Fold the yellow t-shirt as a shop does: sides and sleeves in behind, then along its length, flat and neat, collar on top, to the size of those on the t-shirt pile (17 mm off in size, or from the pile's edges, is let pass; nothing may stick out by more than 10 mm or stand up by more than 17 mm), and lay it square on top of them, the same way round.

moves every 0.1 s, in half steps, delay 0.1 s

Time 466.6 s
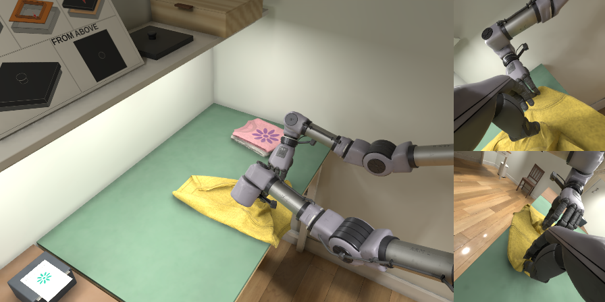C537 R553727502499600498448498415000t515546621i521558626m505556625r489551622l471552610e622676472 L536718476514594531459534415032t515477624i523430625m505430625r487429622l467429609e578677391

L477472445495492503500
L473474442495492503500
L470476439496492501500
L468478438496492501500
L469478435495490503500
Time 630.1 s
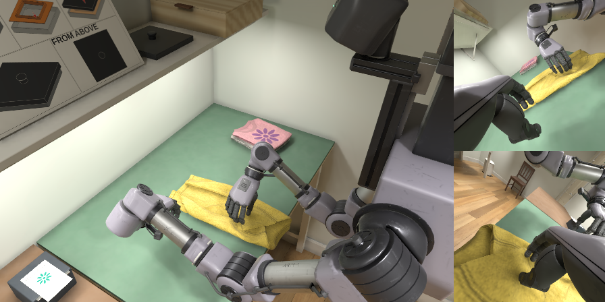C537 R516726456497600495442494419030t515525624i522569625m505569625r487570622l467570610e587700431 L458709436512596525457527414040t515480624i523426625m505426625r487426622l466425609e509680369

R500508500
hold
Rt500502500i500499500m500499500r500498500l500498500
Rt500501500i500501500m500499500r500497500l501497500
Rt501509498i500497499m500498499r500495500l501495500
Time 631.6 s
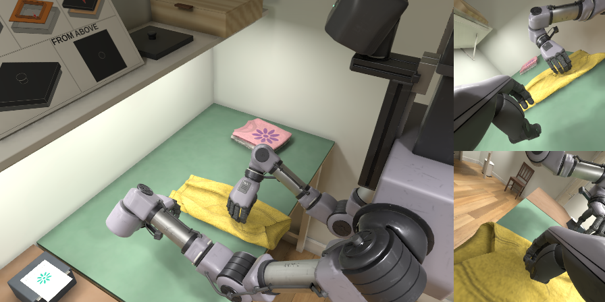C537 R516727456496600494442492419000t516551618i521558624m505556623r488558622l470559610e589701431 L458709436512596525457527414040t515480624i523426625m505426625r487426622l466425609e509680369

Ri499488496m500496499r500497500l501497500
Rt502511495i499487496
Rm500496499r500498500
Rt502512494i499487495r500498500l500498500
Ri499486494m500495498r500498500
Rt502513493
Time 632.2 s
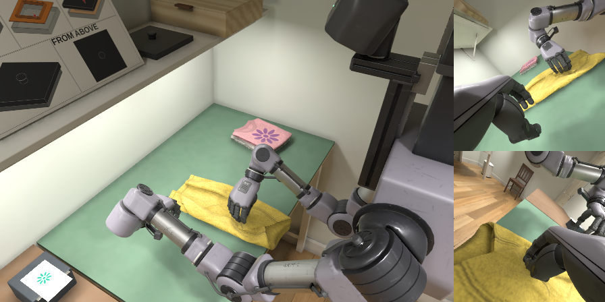C537 R516727456495600493442491419000t516551619i521557625m505554624r489553622l470554610e589701432 L458709436512596525457527414040t515480624i523426625m505426625r487426622l466425609e509680369

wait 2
Rt503513494
R500498500
R501494498
R501492498498500501500t503513493m500495498r500499500l500499500
R499492496i499485495
R499492496
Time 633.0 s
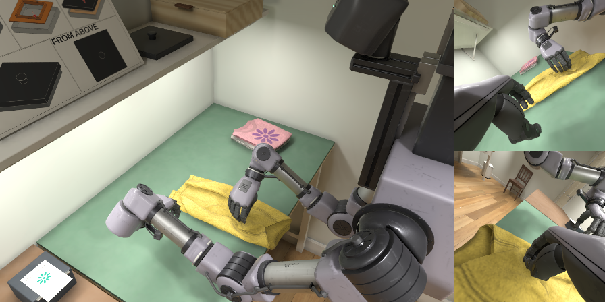C537 R516726455495600492442490419000t516552619i521557625m505554624r489552622l471554610e589701432 L458709436512596525457527414040t515480624i523426625m505426625r487426622l466425609e509680369

R500492494499500502500t503514493i499485494
R500494494497500503500t499490505i500499500m500500501r500497500l501496500
R500494492t499492505i500495500m500498501r500495500l501495500
R498494491498498501500m500497501
R499496489498496501500t500498502i499493499m500496500
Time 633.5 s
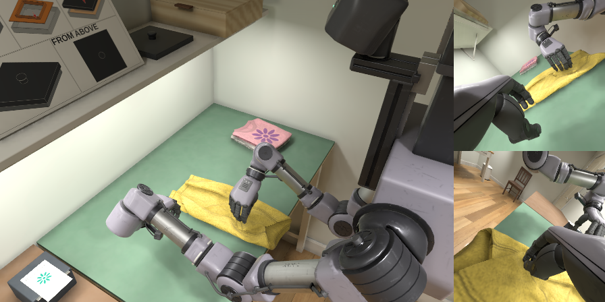C537 R516724453493599490443488419000t515545624i521555626m505553625r489548622l472549610e589701431 L458709436512596525457527414040t515480624i523426625m505426625r487426622l466425609e509680369

R498498491498498501500t500502499i500495498m500499499r500503500l499503499
R500498494m500499499
Rt500503499m500499499
Ri500496499
hold
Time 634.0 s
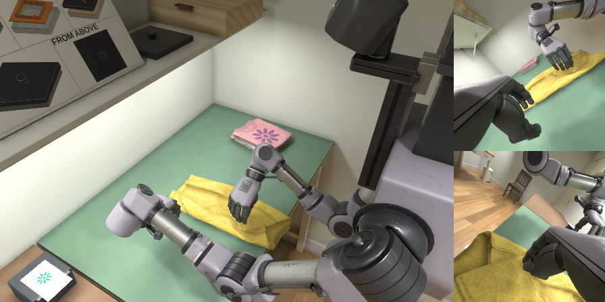C537 R516724452492599489443487419000t515545624i521555626m505552625r489551622l471552609e589701430 L458709436512596525457527414040t515480624i523426625m505426625r487426622l466425609e509680369

Rt500502500r500501500
R499498502t500499500i500496499m500499500l500501500
R499496504500502500500t500494500i500501499m500503500r500505500l499505501
R500492508t500492500i500502499m500504500l499504500
R501490511500504500500t500495501i500501500m500503500l499504500
R500490515t500497500i500502500m500502500r500502500
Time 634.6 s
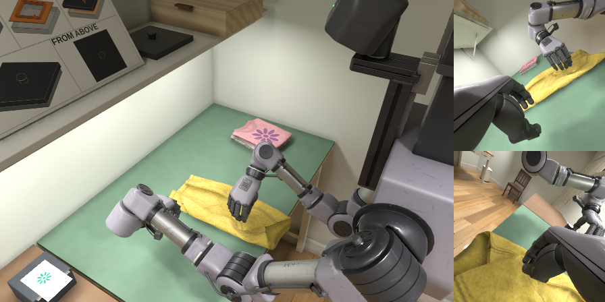C537 R516723453492599489443487419001t515539624i521555625m505555625r489555622l470556609e589701431 L458709436512596525457527414040t515480624i523426625m505426625r487426622l466425609e509680369

R499492518500504500500t500497500i500503500m500503500r500504500l499504500
R498494520502506499500t500496500i500504500m500504500l499504500
R498496520502508499500t500497500i500502500m500503500l499503500
R498498522500508500500t500498500i500502500
R499502525500508500500t500497500i500503500m500503500r500503500l499503500
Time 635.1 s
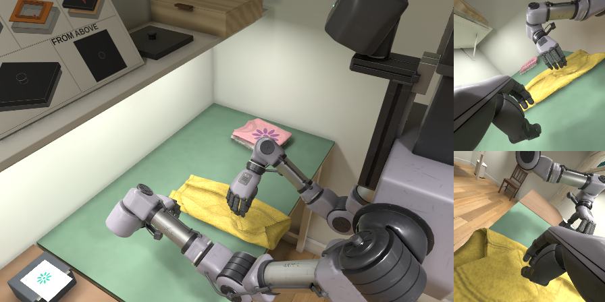C537 R515721458492599490438488422009t515535624i521559625m505559625r488559622l469561609e589701435 L458709436512596525457527414040t515480624i523426625m505426625r487426622l466425609e509680369

R498504527501508498500t500494500i501506500m500506500r499506500l499506500
R498508522502506499500t500491500i501509500m500509500r499508500l498508500
R497510516t500489500i501510500m500511500r499509500l498510500
R499514510502500499500i501508500r499508500
R500516508503500497500
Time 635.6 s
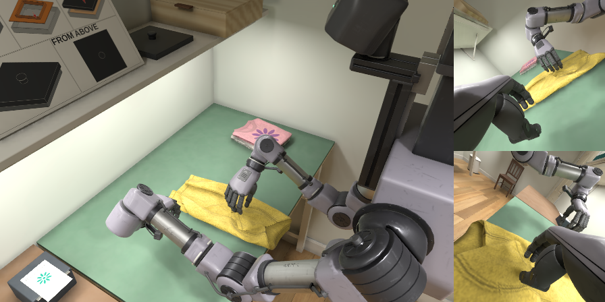C537 R515723464493599492434490425033t515523624i523571625m505571625r487570622l467572609e591701441 L458709436512596525457527414040t515480624i523426625m505426625r487426622l466425609e509680369

R499518504505500497500
R499518502505500497500
R500514500503500497500
R500508500
hold
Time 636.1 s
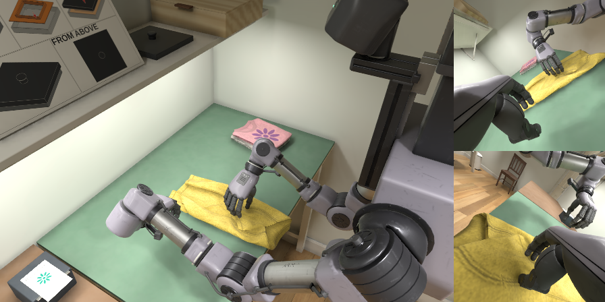C537 R515727465496600495434494425036t515521624i523572625m505572625r487572622l466573609e590701439 L458709436512596525457527414040t515480624i523426625m505426625r487426622l466425609e509680369

Rr500499500l500499500
Rt500502500i500499500r500497500l501497500
Rt501506499i500497499m500498499r501494500l501495500
Rt501514497i499493499m500496499
R500500500498500501500t502521495i499489498m500494499l501497500
Rt502524492i499487497m500493498l500498500
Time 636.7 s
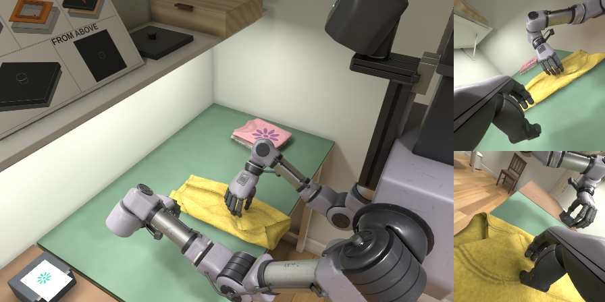C537 R515727465495600494434493425018t516534622i522566624m505569624r487567622l468568609e590701439 L458709436512596525457527414040t515480624i523426625m505426625r487426622l466425609e509680369

Rt502519493i499489497m500493498r500497500l501497500
R499500502499500502500t501511496i499492498m500493499r500496500l501495500
Rt500504499i500495499m500496500r500495500
R502500501498500501500t501505499i499493498m500496500r500496500l501496500
R502500501498500501500i499493498r500496500l501497500
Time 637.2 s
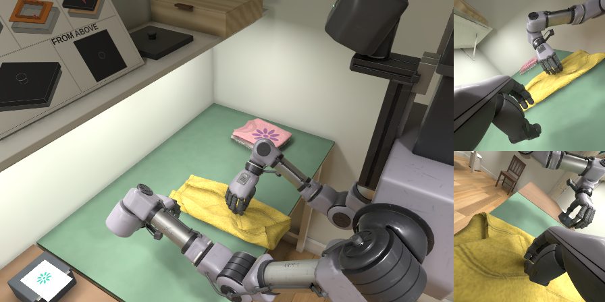C537 R515727465494600494434491425000t516546619i522560624m505561623r488562622l469563609e591701440 L458709436512596525457527414040t515480624i523426625m505426625r487426622l466425609e509680369

R500500500497500503500m500497500r500497500l501497500
R500500500t500505499
R500500500497500503500t501511496i499489497m500495499r500498500l500498500
R500500500495500503500t501513494i499488496m500495498r500498500l500498500
R501502502495500503500t502514494i499487496m500494498r500498500
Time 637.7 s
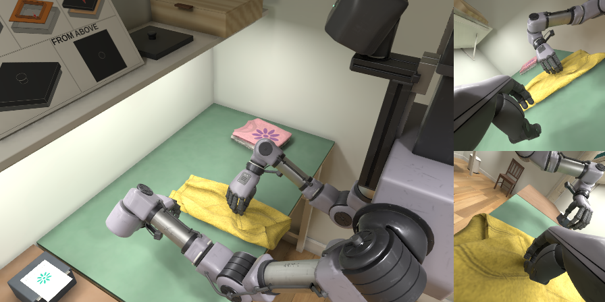C537 R515727465492599491435488425000t516546620i522560624m505559624r488558622l469559609e593701442 L458709436512596525457527414040t515480624i523426625m505426625r487426622l466425609e509680369

R501502502497500503500i499486495m500494498r500498500l500498500
R500500500497500503500t502515493
Ri499485495m500493498r500498500l500498500
Rt502516493
Ri499484494l500498500
Rt502517492m500493497r500498500
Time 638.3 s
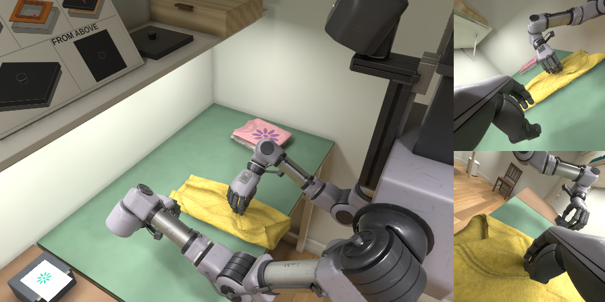C537 R515727465490599488435484426000t516546620i522560625m505558625r489555622l470556609e594701443 L458709436512596525457527414040t515480624i523426625m505426625r487426622l466425609e509680369

Ri499483494m500492497l500498500
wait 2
Rt502518491i499483493r500499500l500499500
Rt502519491m500492496
R500498500
R501496498i499482493
R499496496r500499500
R497496495l500499500
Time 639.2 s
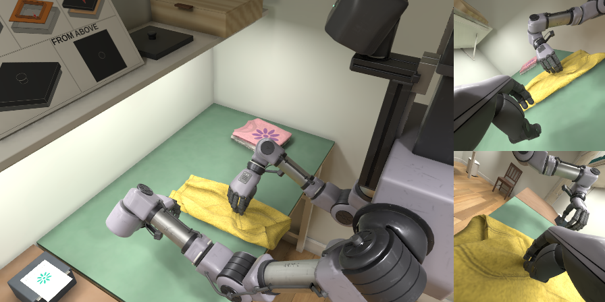C537 R515727465490599488435484426000t516546621i522560626m505557625r489553622l471554609e594701443 L458709436512596525457527414040t515480624i523426625m505426625r487426622l466425609e509680369

R498494493
R496494493
R496496493
R496498493499498502500
R497498491
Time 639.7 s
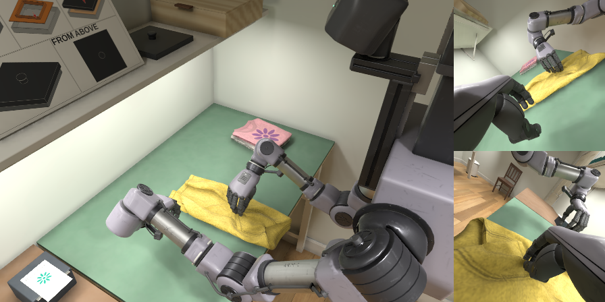C537 R514726463490599488435484426000t516546621i522560626m505557625r489552622l471553609e593701442 L458709436512596525457527414040t515480624i523426625m505426625r487426622l466425609e509680369

R497500489498496501500
R497500491495496503500
R497500495
R501500498
R501500496
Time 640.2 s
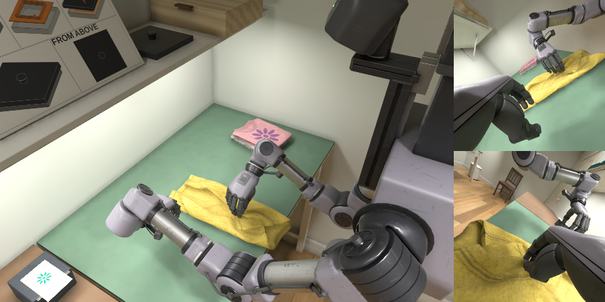C537 R513725461488598486437481424000t516546621i522560626m505557625r489552622l471553609e593701441 L458709436512596525457527414040t515480624i523426625m505426625r487426622l466425609e509680369

hold
hold
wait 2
R498500499499498502500
R498502499498496501500
R499504498497496503500
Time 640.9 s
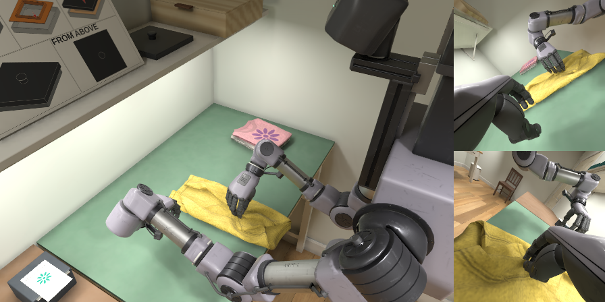C537 R513725460488598485438481424000t516546621i522560626m505557625r489552622l471553609e593701441 L458709436512596525457527414040t515480624i523426625m505426625r487426622l466425609e509680369

R499504498497496503500
R501504498
R499502498498498501500
R497502497501498498500t501512495i499487495m500494498r500502500l500502500
R497502495506500495500t500499500i499493498m500498499r500505500l499505500
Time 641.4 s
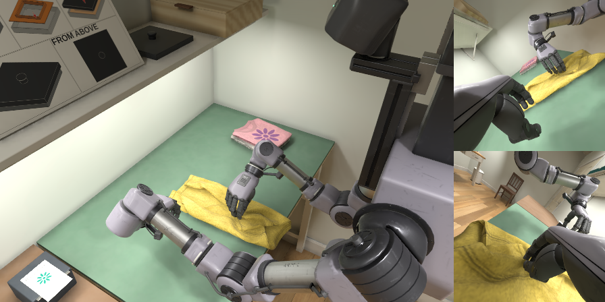C537 R513726460486597482440478423000t516546621i522560626m505557625r489552622l471553609e593701442 L458709436512596525457527414040t515480624i523426625m505426625r487426622l466425609e509680369

R494500492508500494500t499486503i500502499m500504500r499510500l498510500
R494498492508500494500t499488503i500499499m500501499r500505500l499505500
R495498494508500494500t499485503i500504500m500505500r499506500l499506500
R495500494506500495500t499494501i500502500m500502500r500502500l500502500
R496500493505500497500t500495500i500505500m500505500r500505500l499505500
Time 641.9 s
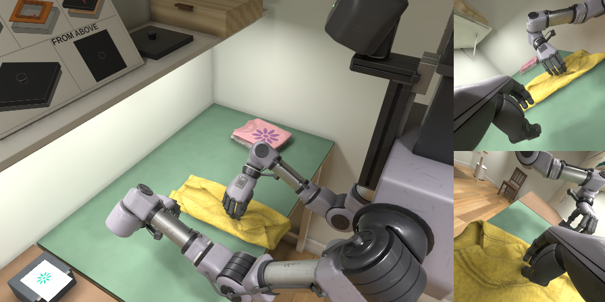C537 R512726458491599488440485422011t515534624i522560625m505560625r488560622l469561609e589701437 L458709436512596525457527414040t515480624i523426625m505426625r487426622l466425609e509680369

R496500493505500497500t500499500i500502500m500501500r500502500l500502500
R495500494503500497500t500497500i500504500m500504500r500505500l499504500
R493500494t500499500m500502500r500502500l500502500
R495500494502500499500t500496500i500505500m500505500r500505500l499505500
R497500495502500499500t500493500i501507500m500507500r499507500l499507500
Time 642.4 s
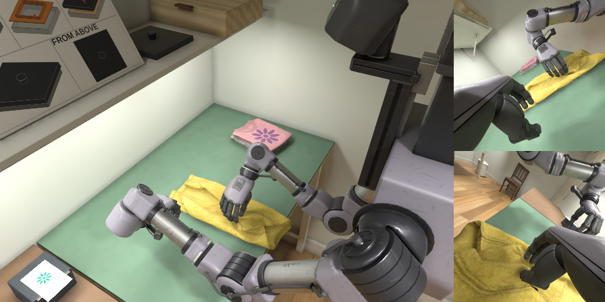C537 R510726457494599491439489421021t515529624i522565625m505565625r488565622l468566609e586700433 L458709436512596525457527414040t515480624i523426625m505426625r487426622l466425609e509680369

R497498497t500488500i501509501m500510501r499510500l498509500
R498496499t500491500
R500490500t500495500m500504500
R500486500498500501500t500499500
R498482501
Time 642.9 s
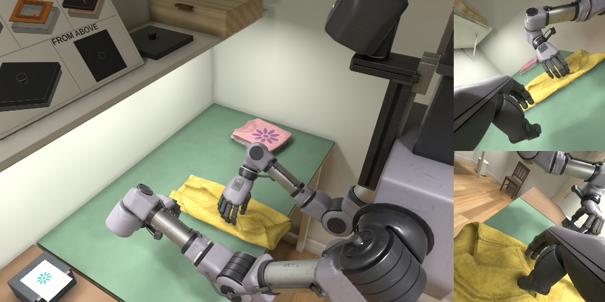C537 R510725456494600492439490421042t515518624i523575626m505575625r487576622l466576609e584699432 L458709436512596525457527414040t515480624i523426625m505426625r487426622l466425609e509680369

R496482505
R493482508
R490484512500498500500t500501500r500499500
R484486520
R479486527500498500500
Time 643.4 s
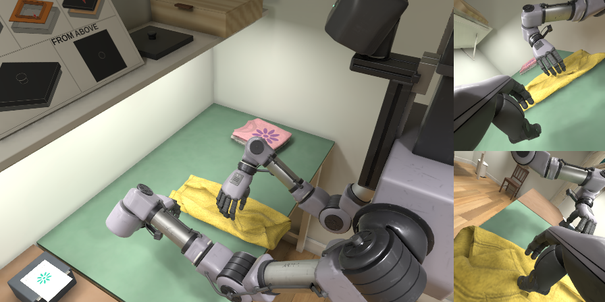C537 R509721458494599491440489421042t515518624i523575626m505575625r487576622l466576609e582698435 L458709436512596525457527414040t515480624i523426625m505426625r487426622l466425609e509680369

R475486536500498500500
R471486541500496500500t500501500i500499499m500499500r500499500l500499500
R464486550502496501500
R460488557502496501500t500502500i500499500
R456490564502496499500t500504499i500498500
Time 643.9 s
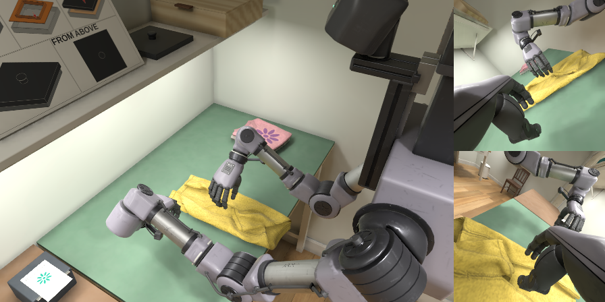C537 R501717468494599492442490419040t515519624i523574625m505574625r487575622l466575609e576693446 L458709436512596525457527414040t515480624i523426625m505426625r487426622l466425609e509680369

R453492567502494499500t500501500i500499500m500499500r500499500l500499500
R451494567502494501500t500503500i500499500
R453496565502496501500t500499500m500499500r500499500l500499500
R460496559502496499500t500503500i500498500l500499500
R468498545504496499500t500499500i500499500
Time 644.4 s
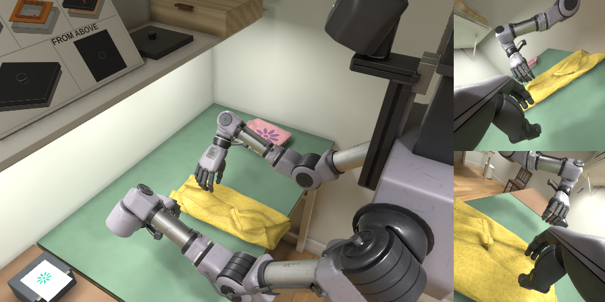C537 R489715486496600492446491416036t515522624i523573625m505573625r487573622l466574609e563678463 L458709436512596525457527414040t515480624i523426625m505426625r487426622l466425609e509680369

R478500531i500501500
R488500519i500501500
R495500509
hold
hold
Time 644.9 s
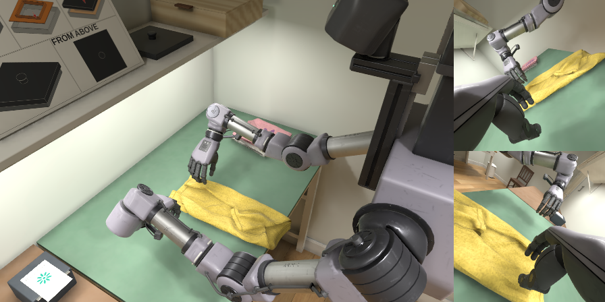C537 R483715493496600494447493415036t515521624i523572625m505573625r487573622l466574609e557667468 L458709436512596525457527414040t515480624i523426625m505426625r487426622l466425609e509680369

hold
hold
R504500495
R512500489498500501500t500499500i500501500
R525502478496502501500
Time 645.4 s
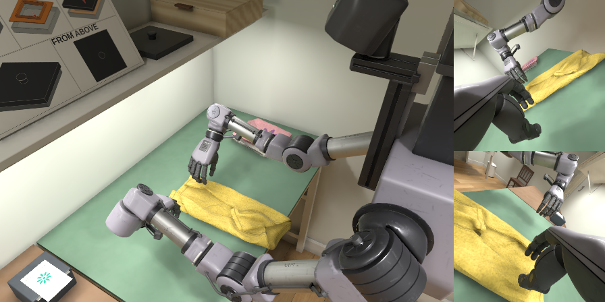C537 R484715493496600494447493415037t515521624i523572625m505573625r487573622l466574609e557668468 L458709436512596525457527414040t515480624i523426625m505426625r487426622l466425609e509680369

R538502472495506503500t500498500i500502500m500501500r500501500l500501500
R550502458493508504500i500501500
R558502451490508505500t500498500i500502500m500502500r500502500l500502500
R566502447490510505500
R571502444489510507500t500498500m500502500r500502500l500502500
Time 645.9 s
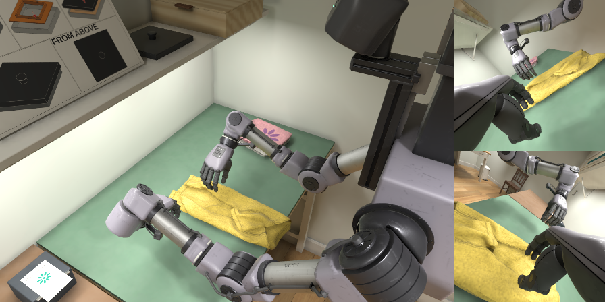C537 R496715482491599489443486419040t515519624i523575625m505574625r487575622l466575609e570684462 L458709436512596525457527414040t515480624i523426625m505426625r487426622l466425609e509680369

R568502445489510507500i500501500l500502500
R563502450490508505500i500501500m500502500r500502500
R560500451490508505500t500498500i500502500l500502500
R555502454490508505500
R552502459492508506500m500501500r500501500
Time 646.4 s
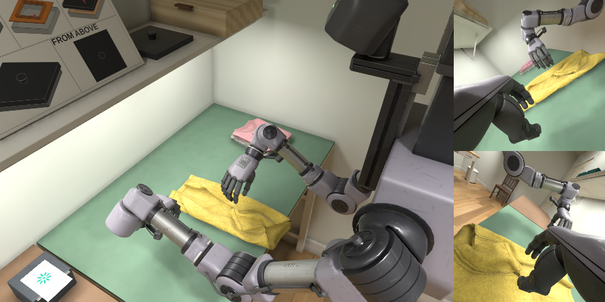C537 R513715468484597482437476426045t515517624i523577625m505577625r487577622l466577609e593699453 L458709436512596525457527414040t515480624i523426625m505426625r487426622l466425609e509680369

R549502462494506505500t500498500i500501500m500501500r500502500l500501500
R546502466494506505500i500501500m500501500l500501500
R541502468493506504500i500502500m500502500l500502500
R538502472495504503500i500501500m500501500
R532502476497504503500i500501500m500501500r500501500
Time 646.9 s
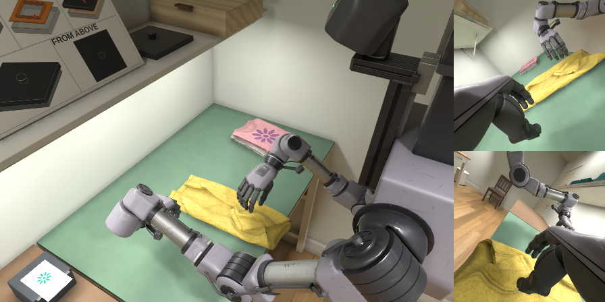C537 R525715458478595478434469432049t514515624i523578625m505579625r486579622l465579609e612704447 L458709436512596525457527414040t515480624i523426625m505426625r487426622l466425609e509680369

R525504478497502503500
R522504483498502501500
R518502489498502501500
R515504492
R510510495
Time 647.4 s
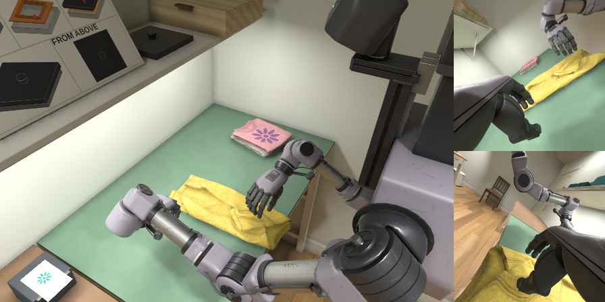C537 R532716453476594476433466434049t514515624i523579625m505579625r486580622l465580609e623704444 L458709436512596525457527414040t515480624i523426625m505426625r487426622l466425609e509680369

R507518496
R507528498
R506534500
R504530499
R502524501
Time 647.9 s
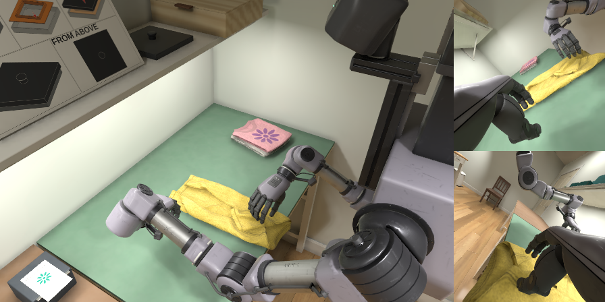C537 R534722453476594476433466434049t514515624i523579625m505579625r486580622l465580609e626704442 L458709436512596525457527414040t515480624i523426625m505426625r487426622l466425609e509680369

R502516501
R501510502
hold
hold
R503500503
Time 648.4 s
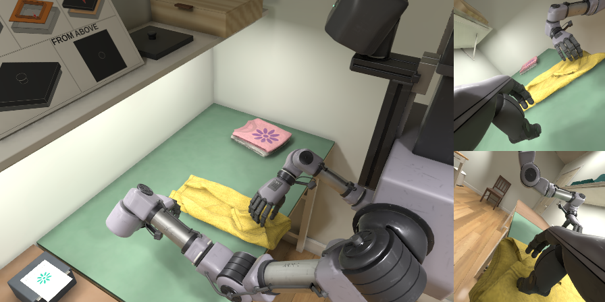C537 R534725453476594476433466434049t514515624i523579625m505579625r486580622l465580609e627704441 L458709436512596525457527414040t515480624i523426625m505426625r487426622l466425609e509680369

R507500504
R508500507
R508500507
R508500509
R508500507
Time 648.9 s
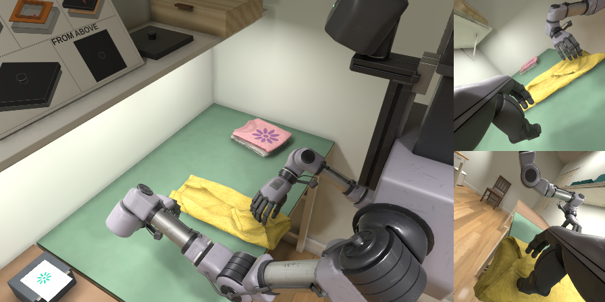C537 R536725454476594476433466434049t515515624i523579625m505579625r486580622l465580609e629704444 L458709436512596525457527414040t515480624i523426625m505426625r487426622l466425609e509680369

R508500507
R508500509
R508500509
R507502506
R505500504
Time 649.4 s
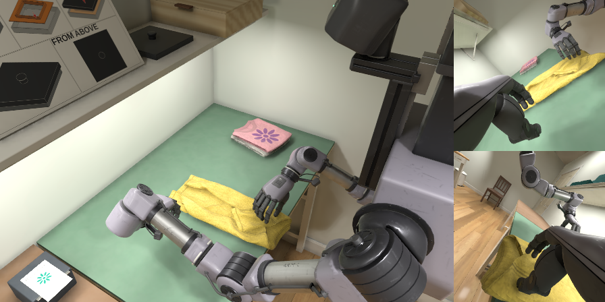C537 R538725457476594476433466434049t515515624i523579625m505579625r486580622l465580609e633702448 L458709436512596525457527414040t515480624i523426625m505426625r487426622l466425609e509680369

hold
hold
hold
R500498500
R500496500
R500492500
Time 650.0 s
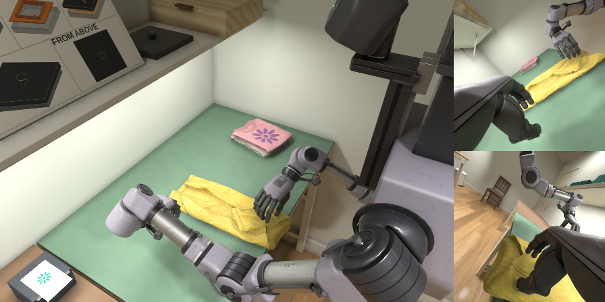C537 R538725457476594476433466434049t515515624i523579625m505579625r486580622l465580609e634702449 L458709436512596525457527414040t515480624i523426625m505426625r487426622l466425609e509680369

R500486500
R498482499
R498480499
R496480499
R492480500
